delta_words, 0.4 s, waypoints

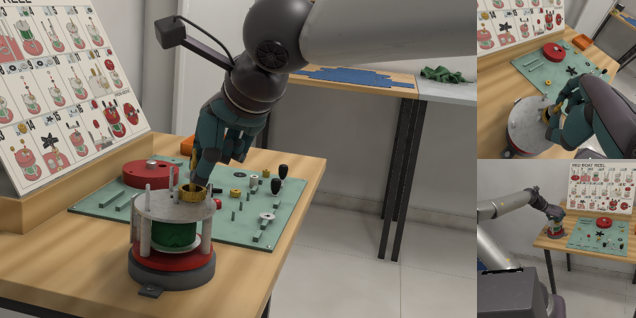R -36 230 644, -27 96 -1, -9 -2 100, 10, tips 17 29 107, 18 63 109, 7 44 68, -10 42 61, -21 40 55. Base. Camera 339, 3 29 96, 100 -8 0

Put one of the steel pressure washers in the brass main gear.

R down 15 tipaway 0 open 1t500499500i500501500m500500500r500500499l500500500 B500500500
